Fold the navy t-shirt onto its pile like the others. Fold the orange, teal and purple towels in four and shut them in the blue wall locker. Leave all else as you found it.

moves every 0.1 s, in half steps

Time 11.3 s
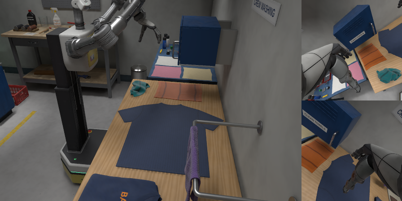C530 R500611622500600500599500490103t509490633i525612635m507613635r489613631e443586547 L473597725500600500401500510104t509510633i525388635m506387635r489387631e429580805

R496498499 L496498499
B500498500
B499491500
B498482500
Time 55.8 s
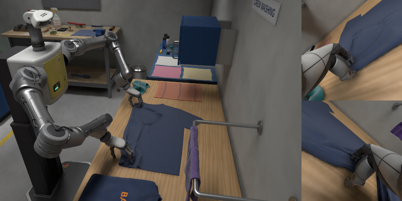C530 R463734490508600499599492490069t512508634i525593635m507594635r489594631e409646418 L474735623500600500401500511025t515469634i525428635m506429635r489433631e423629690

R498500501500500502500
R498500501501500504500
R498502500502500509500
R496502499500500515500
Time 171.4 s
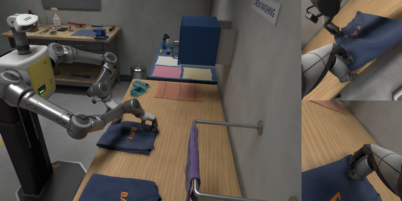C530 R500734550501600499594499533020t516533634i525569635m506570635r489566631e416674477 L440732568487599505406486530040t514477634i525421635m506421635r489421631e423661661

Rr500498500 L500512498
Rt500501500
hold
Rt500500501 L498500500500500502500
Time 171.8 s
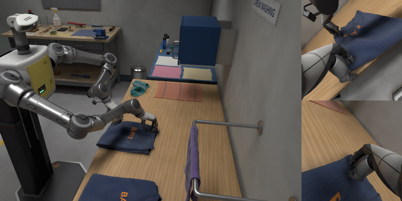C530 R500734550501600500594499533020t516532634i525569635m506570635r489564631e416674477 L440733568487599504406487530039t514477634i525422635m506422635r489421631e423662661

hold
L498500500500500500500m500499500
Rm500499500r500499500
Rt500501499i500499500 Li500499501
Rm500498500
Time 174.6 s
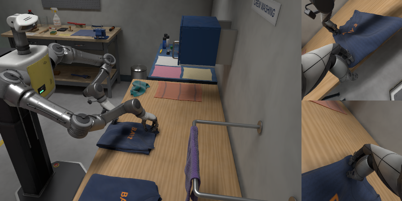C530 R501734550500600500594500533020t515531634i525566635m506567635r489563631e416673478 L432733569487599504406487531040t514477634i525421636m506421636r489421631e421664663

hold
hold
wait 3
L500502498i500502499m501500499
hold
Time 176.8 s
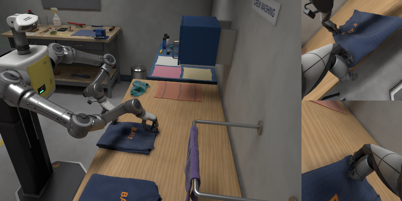C530 R502734550500600499594500533020t515530634i525566635m506567635r489563631e416673478 L432733569487599504406486531040t514477634i525422635m506421635r489421631e420665663

R501500496t500501500i500503501m500503501r500503500 L498496500
R499492496t500499500i500505501m500505501r500508500 L498490500
R499474496t500498499i500507500m500506500r500510500 L499478498
R499458496t500497500m500505500r500509500 L499468498
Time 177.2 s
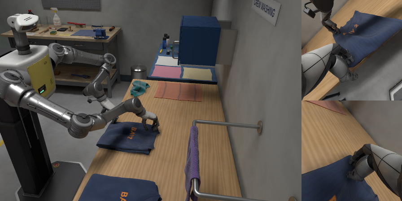C530 R502730550500600499595500533026t515529634i525572635m506572635r489571631e416672477 L433730569487599504406486530040t514477634i525421635m506421635r489421631e421664663

R496450499r500505500 L497462497i500500501
R496452499r500502500 L496462499e512470501
R497466497500502500500 L498468500
R493482496502504500500 L498476500500500498500
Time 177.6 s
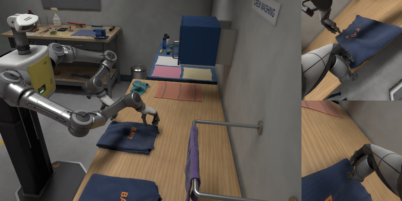C530 R502722550501600500595500532030t515527635i525574635m506574635r489574631e418668475 L433723570487599504406486531040t514477634i525421636m506421635r489421631e423659663

R484492496502506500500 L500482502499500498500
R475494494500506500500 L499484504499500496500
R461496490500508500500e493506480 L500486506499500496500
R452498486500508500500 L500486508499500496500
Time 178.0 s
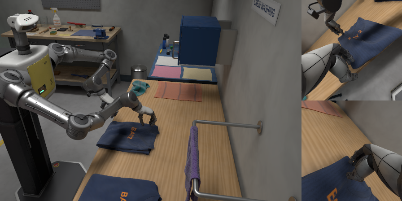C530 R496722548501600500596499526030t515527635i525574635m506574635r489574631e416670471 L433720571490599503405489531040t514477634i525421636m506421635r489421631e422657665

R446500484500508502500 L501486511499500496500
R440498483500508502500 L503488511
R435498482500508502500 L505490514499500496500
R433498481500506500500 L502490515499500496500e494480515
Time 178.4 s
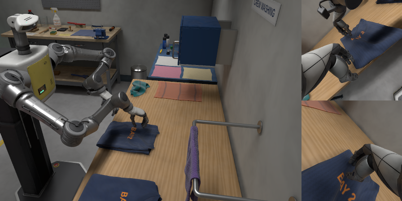C530 R483721545501600500598499521030t515527635i525574635m506574635r489574631e412674463 L434718574493600502405493531040t514477634i525421636m506421635r489421631e420655668

R432500483500506500500 L501490513499502496500e516434504
R433500481500508502500 L504490516499500496500e533386492
R435500482500508502500 L506490518499500496500e533374484
R436500482500508502500 L505490522499500498500e525388484
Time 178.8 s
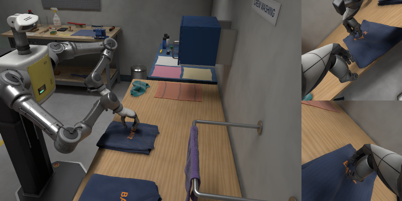C530 R469721541501600500599499515030t515527635i525574635m506574635r489574631e406678457 L436716577496600501405496531040t514477634i525421636m506421635r489421631e425636668

R442500485500508502500 L503492521499500498500e511416488
R450498487500508502500 L503492521499500498500e502440490
R459500490498506501500 L503492519501500496500e501454494
R469498492498506500500 L502490517501500496500e502456492
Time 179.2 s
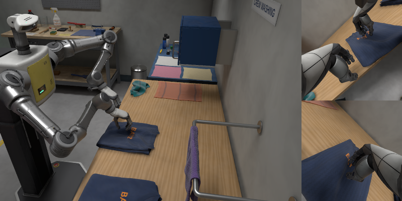C530 R459721539501600500600499510030t515527635i525574635m506574635r489574631e402681453 L437715582499600501405499531040t514477634i525421636m506421635r489421631e426622666

R481502495500506500500 L500494516499498496500e503460488
R490508498500504502500 L498494516499498496500e505454487
R496524499 L498494518499498496500e506454477
R498538500 L496494517498496493500e512448470
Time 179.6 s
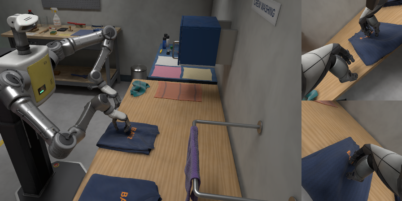C530 R458725538500600500600500507030t515527635i525574635m506574635r489574631e401683453 L437714586503600499405503530040t514477634i525421636m506421635r489421631e427612664

R498544500 L496494517498496493500e510456469
R496544499 L496496516499498496500e505468479
R497532497 L496498509500498498500e503486486
R499518498 L497498505500498498500
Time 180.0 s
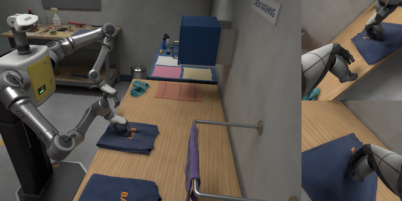C530 R457733538500600500600500507030t515527635i525574635m506574635r489574631e398687454 L437713589506600498404507528040t514477634i525421636m506421635r489421631e428606659

hold
R498502500
hold
hold
Rt500501499
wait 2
Ri501500501
R499500498r500499500
Rt500505500i500498500m500499500r500495500
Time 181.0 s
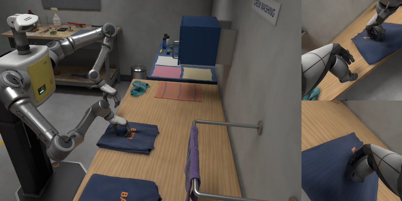C530 R458734538500600500600500507029t515528634i525573636m506574635r489574631e398687454 L437713589507600498404507527040t514477634i525421636m506421635r489421631e428606660

Rt500506499i499497498m500498499r500494500
Rt500505500i499497499m500498500r500495500
Rt500501500i500499500r500497500
R498498500t499499500
R496498499m500499500r500498500
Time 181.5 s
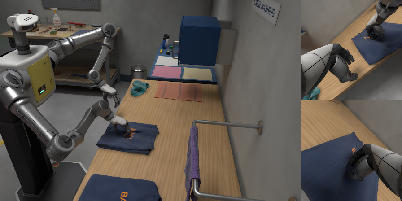C530 R458734538500600500600500507023t516532634i525571635m506572635r489568632e398687454 L437713589507600498404507527040t514477634i525421636m506421635r489421631e428606660

R494498500
R488500499t500499500
R483500502
R479498503500498500500t500498501
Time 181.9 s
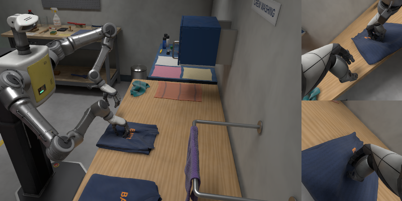C530 R456734538500600500600500507023t515531633i525571635m506571635r489567632e397688454 L437713589507600498404507527040t514477634i525421636m506421635r489421631e428606660

R477498502500496500500e498498493
R477500502
R477500502500498500500r500499500
R479498503
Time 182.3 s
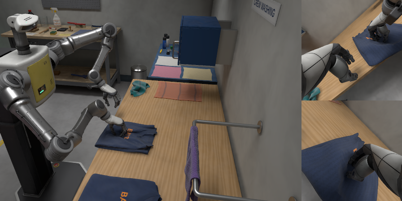C530 R451734539500600500600500509025t515530634i525572635m506571635r489567632e396689453 L437713589507600498404507527040t514477634i525421636m506421635r489421631e428606660

R485498500500498500500
R490500500
hold
hold
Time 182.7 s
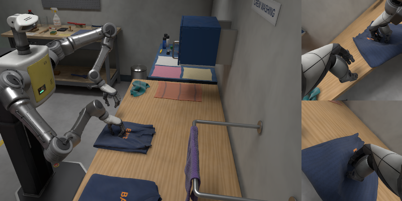C530 R449734539500600499599500510025t515530634i525572635m506571635r489566632e395689452 L437713589507600498404507527040t514477634i525421636m506421635r489421631e428606660

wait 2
L500498494t501497500i500505500m500503500r500503500
L503498486t501495500m500505500r500505500e505506497
L512498476t500496499i500503499m500501499e507514498
L519500466501500502500t501488498i499507498m500503499e511520490
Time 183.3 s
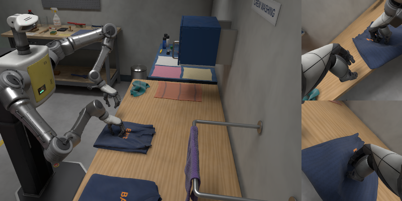C530 R449734539500600499599500510025t515530634i525572635m506571635r489566632e395689452 L438713586506600498404507528032t515473634i525426636m506424635r489425631e428608659

L525502459t500499500i500501500m500502500e515524483
L526502455t500496500i500503500m500502500e518524478
L526504455500500500500t499504501i501497501m500500501e518526478
L525504457500500502500m500500501e515528483
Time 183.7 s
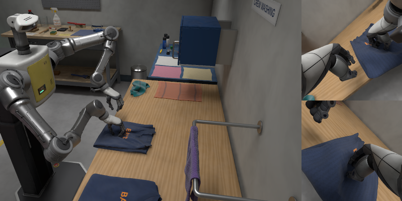C530 R449734539500600499599500510025t515530634i525572635m506571635r489566632e395689452 L444714577505600499404505528026t515469634i525429635m506426635r489426631e432612655

L522506460e513530481
L519508464500500502500i500499500m500501500e515522475
L518510468t500501500
L518510469500500500500
